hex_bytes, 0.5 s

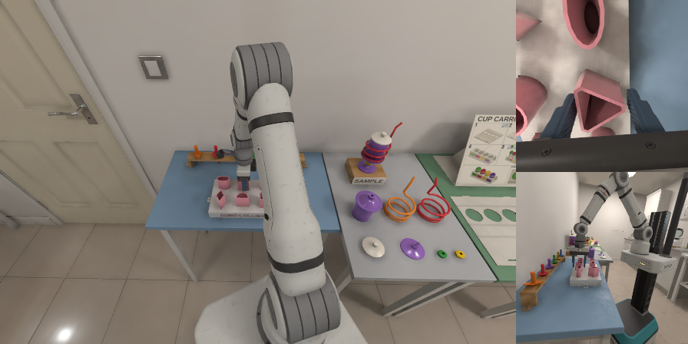R -51 700 587, 0 100 0, 2 0 100, 57. Base. Head -25 48. Camera 768, 0 74 68, 100 0 0

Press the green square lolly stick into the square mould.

7DD89D5048027FF633A86800800800800800
